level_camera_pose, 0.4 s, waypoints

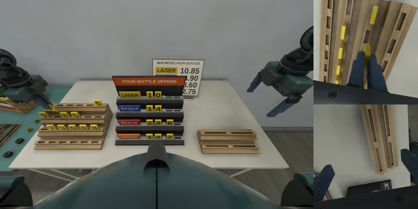R 372 286 278, 1 100 1, 0 1 -100, 110. L -476 363 323, 0 100 1, 0 -1 100, 7. Base. Head 0 48. Camera 531, 0 74 67, 100 0 0
R593572320501600501500501400110 L381591331500600501500499600007 B500500500 E500500

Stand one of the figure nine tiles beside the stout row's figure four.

L421584332500600501500499600000
